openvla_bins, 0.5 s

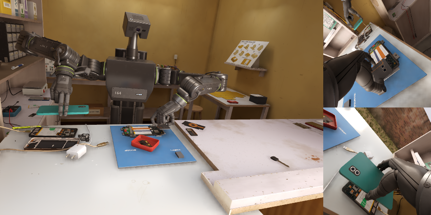R -348 4 737, -19 94 27, 30 32 -90, 72, tips 11 -2 105, 20 82 105, 6 82 106, -9 36 47, -19 35 43. L 3 79 857, -11 95 30, 94 1 33, 27, tips 14 -12 91, 13 -67 92, 5 -37 56, -8 -35 50, -18 -34 46. Base. Camera 375, 12 -94 -31

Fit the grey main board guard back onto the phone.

128 128 128 128 128 128 180 129 129 128 128 128 128 128 128 128 128 128 128 128 128 128 117 131 133 128 128 128 39 129 124 127 129 131 126 128 128 127 127 128 127 128 127 126 128 128 128
